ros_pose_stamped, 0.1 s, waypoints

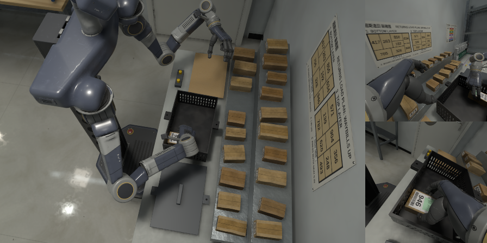R 333 -82 66, -26 1 -97, 4 100 0, 56, tips 15 11 124, 24 82 126, 6 82 125, -10 43 56, -22 42 51. L 457 240 311, 0 -70 -71, -80 42 -42, 78, tips 14 0 124, 24 -93 126, 6 -93 126, -10 -40 66, -22 -39 60. Base. Camera 448 -649 1312, -8 47 -88, 98 18 0
right_pose: {position: {x: 0.3335, y: -0.0816, z: 0.0658}, orientation: {x: -0.022, y: -0.991, z: -0.003, w: 0.129}}
right_gripper: {position: 0.0559}
right_thumb: {thumb_x: 0.0153, thumb_y: 0.0111, thumb_z: 0.1244}
right_index: {index_x: 0.0241, index_y: 0.0819, index_z: 0.1256}
right_middle: {middle_x: 0.0062, middle_y: 0.0821, middle_z: 0.1251}
right_ring: {ring_x: -0.0105, ring_y: 0.0430, ring_z: 0.0559}
right_little: {little_x: -0.0221, little_y: 0.0419, little_z: 0.0511}
left_pose: {position: {x: 0.4565, y: 0.2402, z: 0.3111}, orientation: {x: 0.416, y: -0.826, z: 0.338, w: 0.172}}
left_gripper: {position: 0.0778}
left_thumb: {thumb_x: 0.0145, thumb_y: -0.0001, thumb_z: 0.1244}
left_index: {index_x: 0.0237, index_y: -0.0929, index_z: 0.1257}
left_middle: {middle_x: 0.0063, middle_y: -0.0928, middle_z: 0.1256}
left_ring: {ring_x: -0.0098, ring_y: -0.0402, ring_z: 0.0659}
left_little: {little_x: -0.0216, little_y: -0.0387, little_z: 0.0598}
base: {forward: 0.0000, left: 0.0000, turn_left: 0.000}

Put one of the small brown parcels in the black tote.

right_pose: {position: {x: 0.3296, y: -0.0845, z: 0.0606}, orientation: {x: -0.029, y: -0.989, z: -0.004, w: 0.142}}
right_gripper: {position: 0.0410}
right_thumb: {thumb_x: 0.0163, thumb_y: 0.0256, thumb_z: 0.1224}
right_index: {index_x: 0.0231, index_y: 0.0743, index_z: 0.1246}
right_middle: {middle_x: 0.0061, middle_y: 0.0761, middle_z: 0.1240}
right_ring: {ring_x: -0.0107, ring_y: 0.0433, ring_z: 0.0556}
right_little: {little_x: -0.0214, little_y: 0.0410, little_z: 0.0508}
left_pose: {position: {x: 0.4565, y: 0.2404, z: 0.3111}, orientation: {x: 0.416, y: -0.826, z: 0.339, w: 0.172}}
left_gripper: {position: 0.0780}
left_index: {index_x: 0.0237, index_y: -0.0938, index_z: 0.1256}
left_middle: {middle_x: 0.0063, middle_y: -0.0938, middle_z: 0.1255}
left_ring: {ring_x: -0.0099, ring_y: -0.0403, ring_z: 0.0650}
left_little: {little_x: -0.0214, little_y: -0.0386, little_z: 0.0598}
base: {forward: 0.0004, left: 0.0005, turn_left: 0.000}
